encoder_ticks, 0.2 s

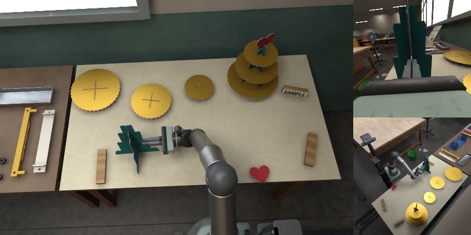R joints 83 23 3 119 -85 -84 38, 336 -421 135, 100 4 -1, 4 -100 0, 2. Torso joints 332. Base. Camera 183 52 1314, 1 -44 -90, -100 4 -3
2991,2312,2082,3400,1083,1091,2476,2,332,0,0,2048

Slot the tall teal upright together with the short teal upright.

3011,2328,2066,3398,1056,1061,2465,0,332,0,0,2048
